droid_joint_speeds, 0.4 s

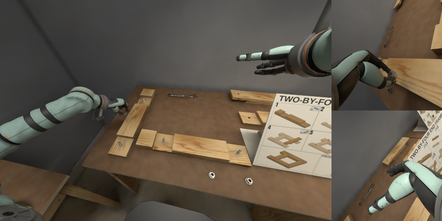R joints 121 80 -74 133 -137 99 -31, 472 -142 384, 69 60 -41, 45 -79 -42, 81, tips 13 -10 103, 18 89 104, 3 90 105. L joints 24 78 -14 119 86 -61 22, 490 313 108, 20 3 -98, -82 55 -15, 5, tips 13 -28 104, 13 -52 105, 6 -37 53. Torso joints 238. Base. Camera 146 18 506, 69 15 -71, 19 -98 -3

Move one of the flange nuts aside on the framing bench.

[0.00, 0.00, 0.00, 0.00, 0.00, 0.00, 0.00, 0.00, 0.000, 0.000, 0.000, 0.000, 0.000, 0.000, 0.000, 0.000, 0.000, 0.11, -0.09, -0.07, 0.11, -0.19, -0.06, 0.23, 1.00, 0.000, 0.000, 0.000, 0.000, 0.000, 0.000, 0.000, 0.000, 0.000, 0.000, 0.000, 0.000, 0.000]
